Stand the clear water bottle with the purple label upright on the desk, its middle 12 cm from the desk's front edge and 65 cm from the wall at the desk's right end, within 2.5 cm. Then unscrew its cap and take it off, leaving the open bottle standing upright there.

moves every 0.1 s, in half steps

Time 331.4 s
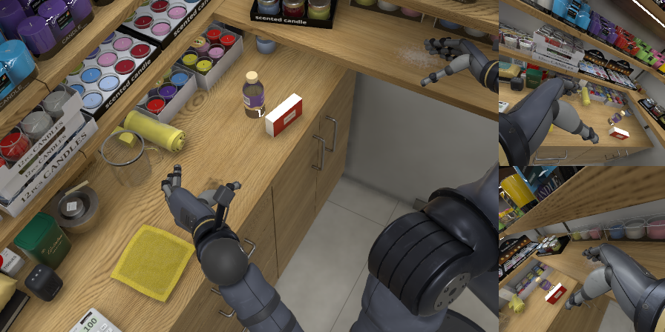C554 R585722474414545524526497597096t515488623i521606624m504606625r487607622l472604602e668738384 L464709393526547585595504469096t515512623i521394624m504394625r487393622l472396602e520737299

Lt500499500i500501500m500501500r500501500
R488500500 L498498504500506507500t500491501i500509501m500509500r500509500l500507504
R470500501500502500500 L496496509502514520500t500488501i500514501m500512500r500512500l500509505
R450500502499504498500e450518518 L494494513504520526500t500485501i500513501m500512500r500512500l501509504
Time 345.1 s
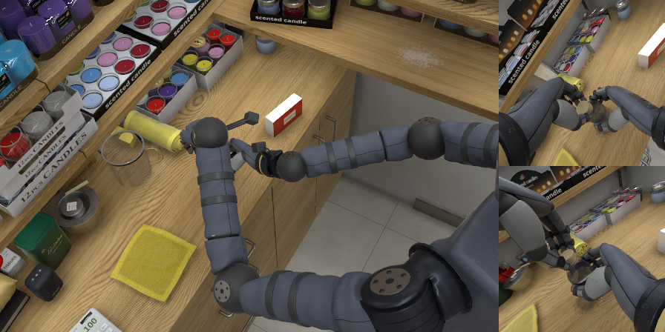C554 R457778450413547483481500598047t515517624i521578625m504580626r487578621l473586609e583744437 L457763450500600500550500413021t518471624i520433626m504435625r488441622l472439609e476744354

L501500502500400500500
L498500501500400500500t501469487
L498500501500402500500
L498500501498402501500e538484573
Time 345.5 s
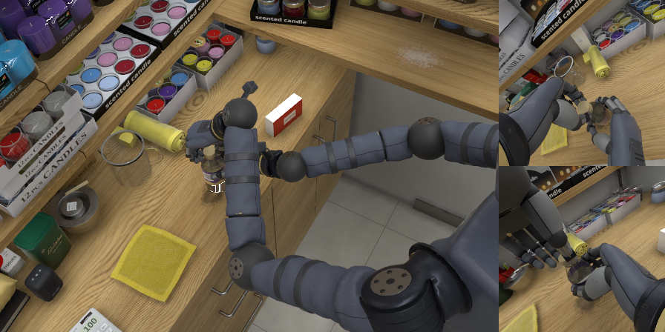C554 R457778450413547483481500598047t515517624i521578625m504580626r487578621l473586609e583744437 L458763450500600501596500471021t518471624i520433626m504435625r488441622l472439609e484746365

L498498501498410501500t500469487
L498498501500424500500
L500500500500448500500
L499500498498476501500
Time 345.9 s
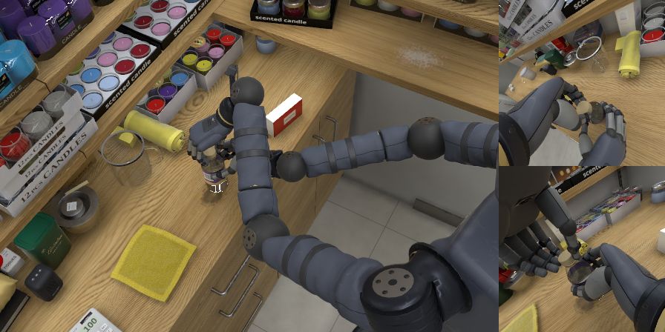C554 R457778450413547483481500598047t515517624i521578625m504580626r487578621l473586609e583744437 L458763450500600500598500519022t517471624i520433626m504435625r488441622l472439609e491741378

Lt500469487
hold
L500500500
Lt499482495i500513497m500506498
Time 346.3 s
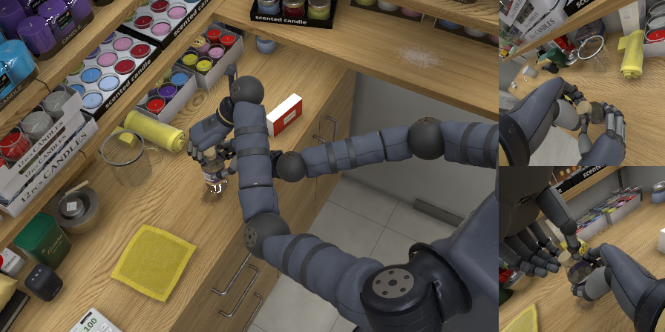C554 R457778449413547483481500598047t515516624i521578625m504580626r487578621l473586609e583744437 L457763450500600500598500520022t517471624i520433626m504435626r488441622l472439609e491741379

Lt500498500i500501500m500501500
Lt500501500i500499500m500499500r500498500l500498500
Lt500502500i500497500m500497500r500497500l500497500
Lt500502499i499496499m500496499r500496500l500496500
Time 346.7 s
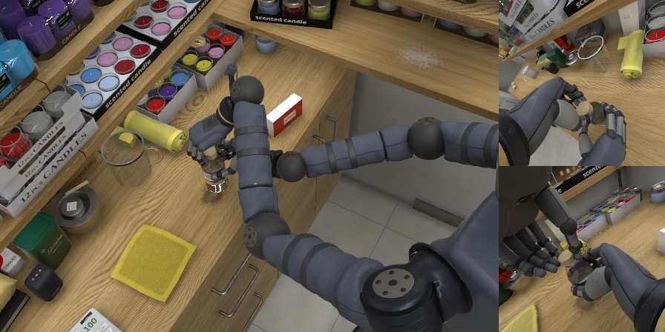C554 R458778450413547483481500598047t515517624i521578625m504580626r487578621l473586609e583744437 L457763450500600500598500520028t518475625i520431626m504433626r488439622l472437609e491741379

Lt499506499i500494499m500493499r500491500l500491500
Lt498512499i500491499m500489500r500486500l499485500
Lt498510500i501493500m500492500r500489500l500487500
Lt499504500r500491500l501492500
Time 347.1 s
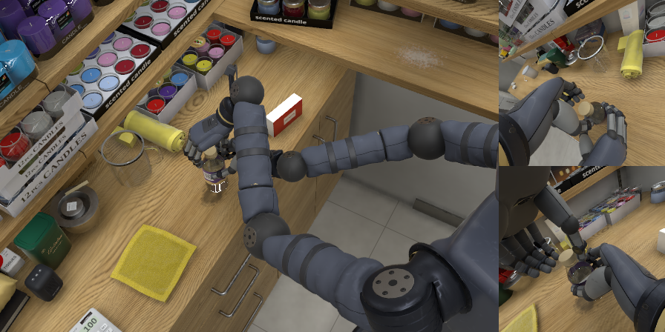C554 R458778450413547483481500598047t515517624i521578625m504580626r487578621l473586609e583744437 L457763450500600500598500520047t516485624i520422625m504423625r488426622l471423609e491741379

Li501499500
L500500500500516500500t499499500i501500500
L499498498500548500500
L498498497500574500500
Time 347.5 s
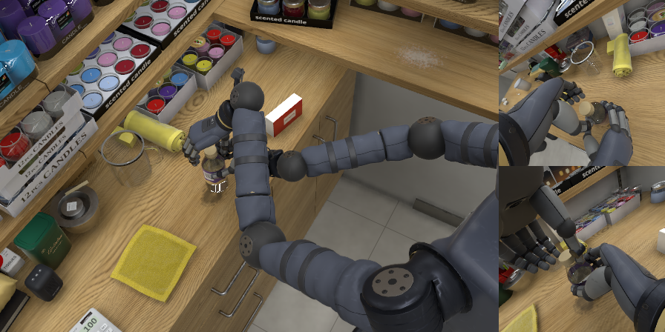C554 R458778450413547483481500598047t515517624i521578625m504580626r487578621l473586609e583744437 L457762449500600500600500496048t515485624i521422626m504422625r488422622l472420609e489743375

L498500497500586500500e456516429
L499500498502590499500
L500500500501592497500
L500500500499594498500
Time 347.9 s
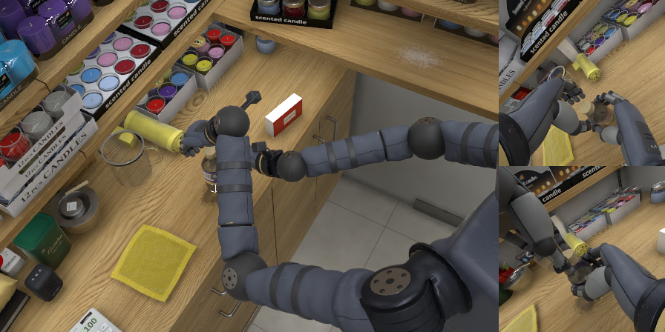C554 R458778450413547483481500598047t515517624i521578625m504580626r487578621l473586609e583744437 L457762449500600500580500440048t515485624i521422626m504422625r488422622l473420609e480745360

L500500500500594500500
L500500500502594499500
L498500501502592499500
L498498501502592499500
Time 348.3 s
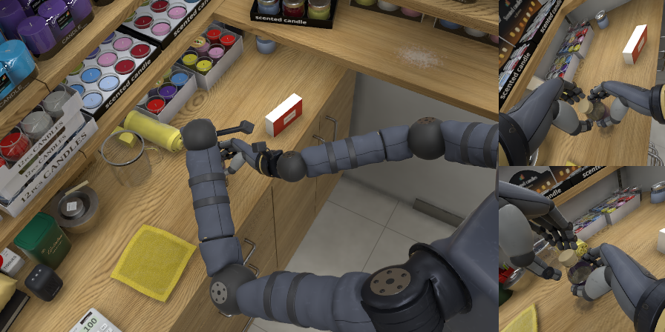C554 R458778450413547483481500598047t515517624i521578625m504580626r487578621l473586609e583744437 L457763449499600499521500402048t515485624i521422626m504422625r488422622l473420609e475742352

L498498501499592498500
L498500501500594500500
L499500503500594500500
L501500502500586500500
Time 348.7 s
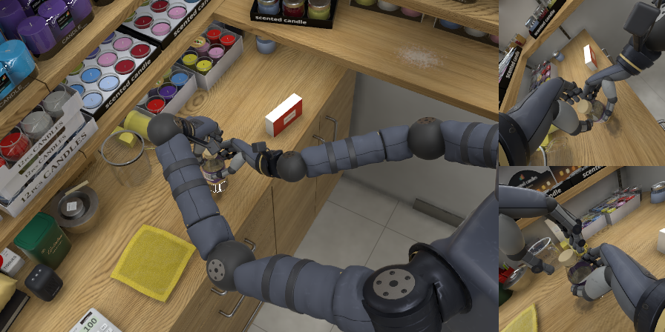C554 R458778450413547483481500598047t515517624i521578625m504580626r487578621l473586609e583744437 L457762449500600500446500416048t515485624i521422626m504422625r488422622l473420609e474734361

L501498502502572499500
L500500500500550500500
L500500500500524500500
hold
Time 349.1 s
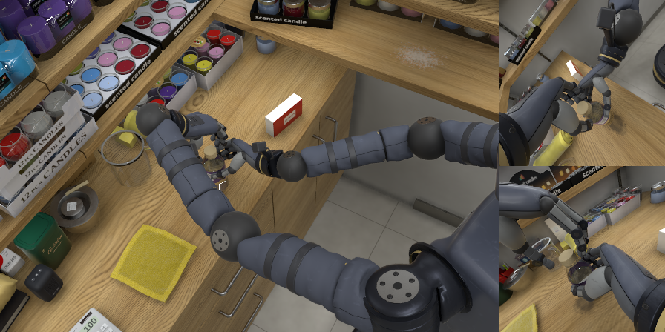C554 R458778450413547483481500598047t515517624i521578625m504580626r487578621l473586609e583744437 L457762449501600500423501437048t515485624i521422626m504422625r488422622l473420609e477725371

hold
hold
hold
hold
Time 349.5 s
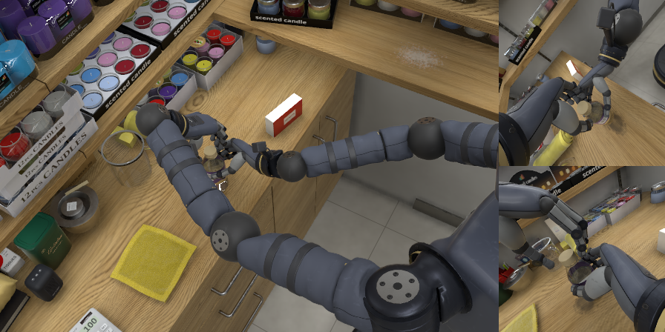C554 R458778450413547483481500598047t515517624i521578625m504580626r487578621l473586609e583744437 L457762449500600500423500437048t515485624i521422626m504422625r488422622l473420609e477725371

L497502499
hold
L498500501
hold
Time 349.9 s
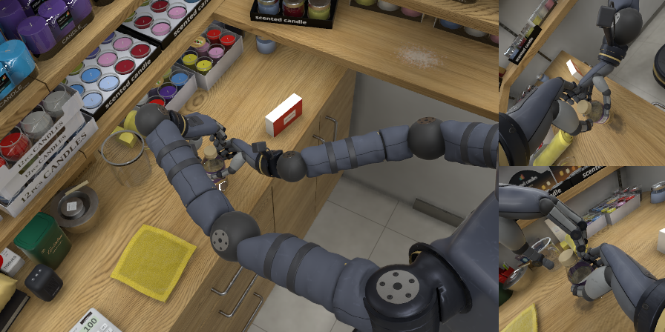C554 R458778450413547483481500598047t515517624i521578625m504580626r487578621l473586609e583744437 L457762449500600500423500436048t515485624i521422626m504422625r488422622l473420609e477725371

hold
L502500503t500495501i500505500m500505501r500505500l500505500
L503500505
Lt500495500i500506500m500505500r500505500l500505500
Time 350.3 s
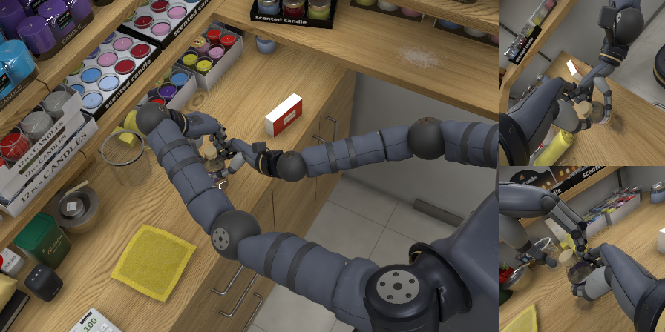C554 R458778450413547483481500598047t515517624i521578625m504580626r487578621l473586609e583744437 L457762450500600500423500436039t515481625i521426626m504427626r488426622l472425609e477725372

Lt500495500i500506500m500506500r500505500l500505500
Lt500495500i500506500m500506500r500505500l500505500
Lt500495500i500506500m500506500r500505500l500505500
Lt500495500i500506500m500506500r500505500l500505500
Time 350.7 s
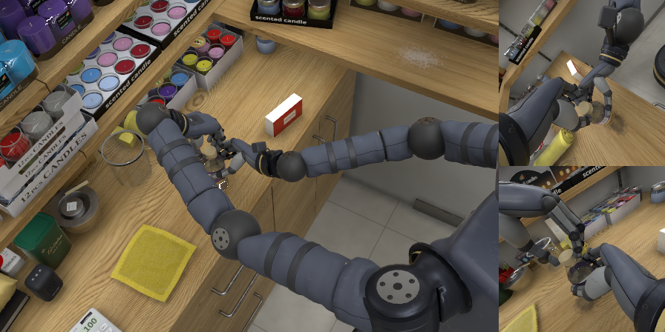C554 R458778450413547483481500598047t515517624i521578625m504580626r487578621l473586609e583744437 L457762450500600500423500436027t515475625i521432626m504434626r488432622l472431609e477725372

Lt500495500i500501500m500506500r500505500l500505500
Lt500498499i500503499m500501499r500507500l500507500
Lt501486496i499509497m501504498
Rt500525494i500485497m500491497r501497500l500499500 Lt502476492i499515496m501506497
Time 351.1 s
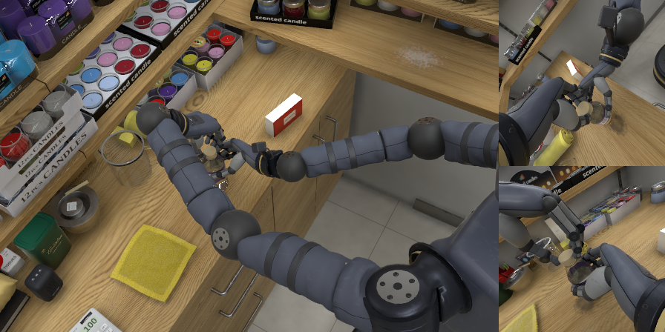C554 R458778450413547483481500598047t515517624i521578625m504580625r487578621l473586609e583744437 L457762450500600500423500436023t515473624i521434626m504435626r488440622l472438609e477725372

L500500500500496500500t502476492m501507497
L500500500500478500500i499515496m500508497r500501500l500501500
L500500500501456502500t502476492i499516495
L499500498501432502500m500509497
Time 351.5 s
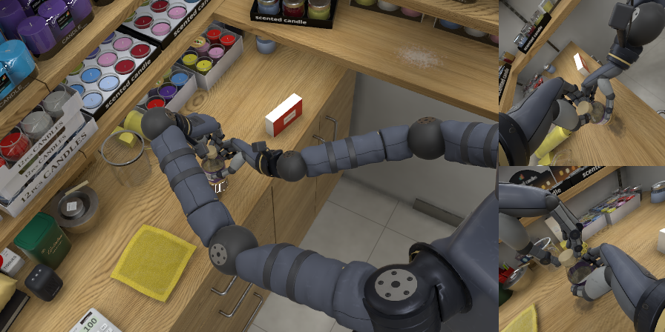C554 R458778450413547483481500598047t515516624i521577625m504579625r488578622l473585609e583744437 L458762450500600500435500424022t515472624i522434626m503435626r488441622l472439609e476730367

L499500498500412500500t503474491i499517495
L500500500499404498500t503472490i499518494m501510496
L501500502499402498500t504469488i498520493
L501500502500402500500t504469487m501511496
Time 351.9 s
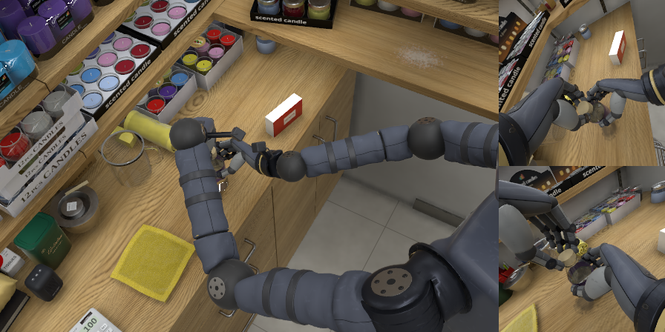C554 R457778450413547483481500598047t515516624i521577625m504579625r488578622l473585609e583744437 L457762450500600500499500400022t515472624i522434626m504435626r488441622l472439609e474740354

L501500502500402500500
L501500502500402500500
L499500503500400500500
L498500501500400500500
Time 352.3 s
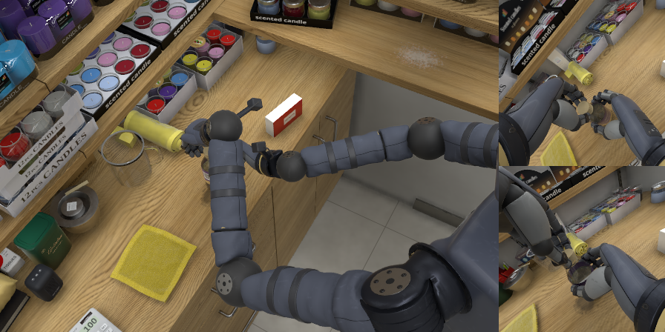C554 R457778450413547483481500598047t515516624i521577625m504579625r488578622l473585609e583744437 L458762450500600500573500432022t515471624i521434626m504435626r488441622l472439609e478744357

L498498501500402500500
L498498501500402500500
L500500500498404501500
L500500500497416499500e536474569
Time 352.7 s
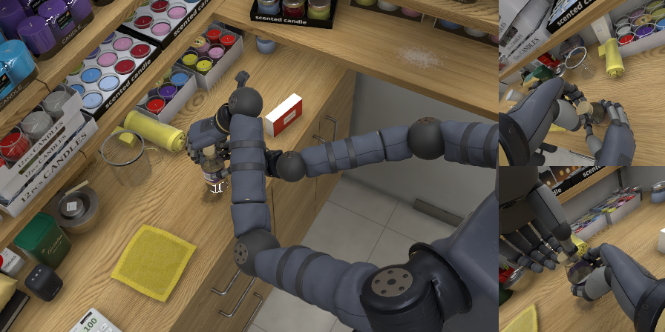C554 R457778450413547483481500598047t515516624i521577625m504579625r488578622l473585609e583744437 L457762450500600501600500497021t516471624i521434626m504435626r488441622l472439609e486743371

L501498502497436499500
L500494500498464501500
L499490498
L499486498t502470488
